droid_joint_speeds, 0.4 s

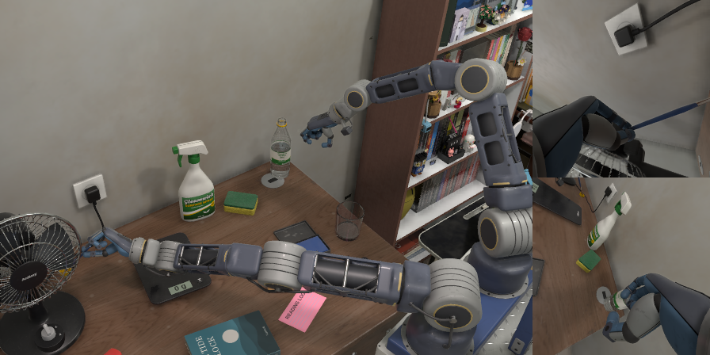R joints 35 38 43 95 -19 22 -15, 790 -129 209, 0 0 -100, 91 41 0, 17, tips 14 19 91, 14 60 91, 5 36 62, -8 34 55. L joints 34 86 31 36 0 -46 -74, 959 555 153, 42 86 -27, -71 13 -70, 0, tips 13 -31 104, 14 -43 105, 5 -38 53, -8 -37 47. Torso joints 458. Camera -73 1008 1263, 52 -56 -64, -72 -69 2

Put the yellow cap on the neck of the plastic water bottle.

[0.00, 0.00, 0.00, 0.00, 0.00, 0.00, 0.00, 0.79, 0.000, 0.000, 0.000, 0.000, 0.000, 0.000, 0.000, 0.000, 0.000, 0.000, 0.000, 0.000, 0.08, -0.12, -0.01, 0.31, -0.01, -0.17, 0.02, 1.00, 0.000, 0.000, 0.000, 0.000, 0.000, 0.000, 0.000, 0.000, 0.000, 0.000, 0.000, 0.000, 0.000]
